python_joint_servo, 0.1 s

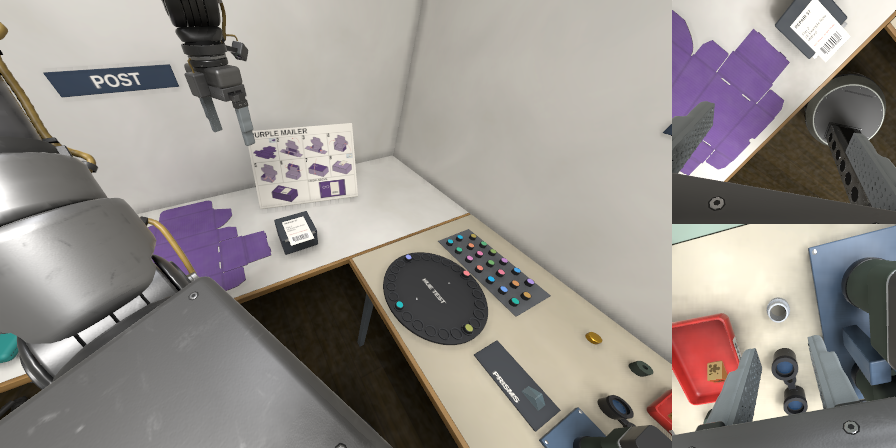R joints 123 64 -133 110 -73 9 -109, 435 -478 987, -1 1 -100, -88 48 1, 40. L joints -3 142 2 102 -73 50 112, 372 529 1269, 0 0 -100, 0 -100 0, 110. Torso joints 764. Base. Head 37 44. Camera 116 49 1464, 58 44 -69, 60 -80 0
right.servo_j([2.149, 1.117, -2.323, 1.928, -1.283, 0.161, -1.897])
right.gripper.move(0.040)
left.servo_j([-0.051, 2.481, 0.039, 1.775, -1.275, 0.875, 1.958])
left.gripper.move(0.110)
torso.move(0.764)
base.move(0.000, 0.000, 0.000)
head.move(0.648, 0.765)

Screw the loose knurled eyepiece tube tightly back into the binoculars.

right.servo_j([1.981, 1.132, -2.271, 1.884, -1.211, 0.068, -1.933])
left.servo_j([-0.051, 2.478, 0.040, 1.778, -1.274, 0.871, 1.962])
torso.move(0.765)
